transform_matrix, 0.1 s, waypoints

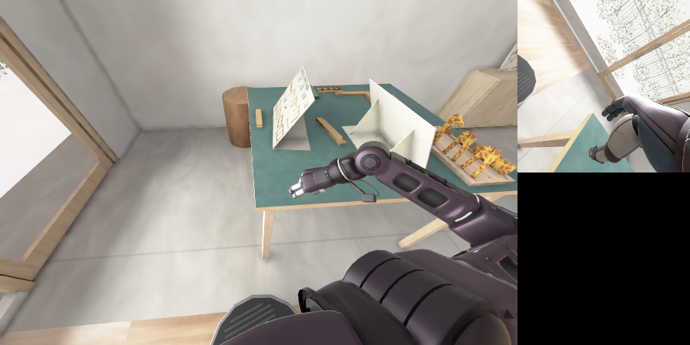R 337 -288 951, 26 -8 -96, 30 95 0, 52, tips 10 14 105, 18 78 105, 3 79 106, -8 34 56, -18 32 50. Base. Head -24 48. Camera 122 -34 1383, 61 -27 -74, -41 -91 0
matrix: -0.917 0.300 0.264 0.337 0.289 0.954 -0.080 -0.288 -0.276 0.003 -0.961 0.951; gripper: 0.052; thumb: 0.010 0.014 0.105; index: 0.018 0.078 0.105; middle: 0.003 0.079 0.106; ring: -0.008 0.034 0.056; little: -0.018 0.032 0.050
base: 0.000 0.000 0.000
head: -0.420 0.840

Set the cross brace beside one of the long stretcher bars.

matrix: -0.917 0.303 0.261 0.337 0.291 0.953 -0.083 -0.289 -0.274 0.000 -0.962 0.951; middle: 0.002 0.079 0.107; ring: -0.009 0.034 0.055
base: 0.022 0.063 -0.002
head: -0.418 0.839
